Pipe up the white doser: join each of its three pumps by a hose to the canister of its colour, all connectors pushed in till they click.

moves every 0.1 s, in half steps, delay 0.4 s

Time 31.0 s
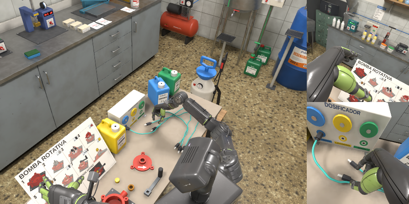C542 R516779522478592467429509570017t515525624i515570626m506543574r490540567l479539559e598751473 L430694366475551582597517519096t515512623i521394624m504394625r487393622l472396602e438723281

hold
hold
R499498498
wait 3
R486504489
R474508481
R470510475498500499500
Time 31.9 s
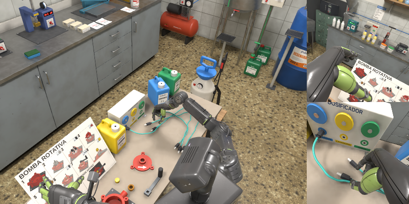C542 R516779523480593468426508567017t515525624i515570626m506543574r490540567l479539559e598751473 L430694366475551582597517519096t515512623i521394624m504394625r487393622l472396602e438723281

R472510475e489504499
R470510475e489502499
R470510477
R475516478498502499500
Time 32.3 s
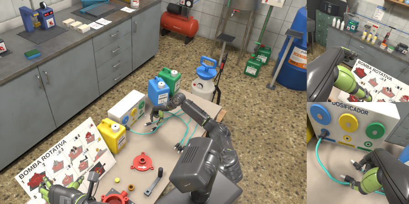C542 R512780520481593468426508567017t515525624i515570626m506543574r490540567l479539559e596752473 L430694366475551582597517519096t515512623i521394624m504394625r487393622l472396602e438723281

R482522480
R496526485
R509526489
R522520491
